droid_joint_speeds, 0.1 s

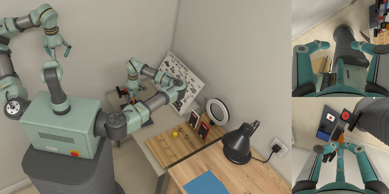R joints 90 45 -89 114 -126 111 92, 453 -206 286, 0 -1 -100, -52 86 0, 1, tips 0 -11 146, 7 4 146, -6 3 146. L joints 124 38 -78 108 -108 142 -22, 364 170 571, -1 0 -100, 69 -72 -1, 59, tips 0 38 139, 32 -19 139, -32 -19 139. Torso joints 497. Base. Camera -520 -392 1340, 68 7 -73, 17 -98 6

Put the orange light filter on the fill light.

[-0.10, 0.12, 0.07, 0.38, -0.28, -0.18, 0.35, 1.00, 0.000, 0.000, 0.000, 0.000, 0.000, 0.000, 0.000, 0.000, 0.000, 0.00, 0.00, 0.00, 0.00, 0.00, 0.00, 0.00, 0.58, 0.000, 0.000, 0.000, 0.000, 0.000, 0.000, 0.000, 0.000, 0.000, 0.000, 0.000, 0.000, 0.00]
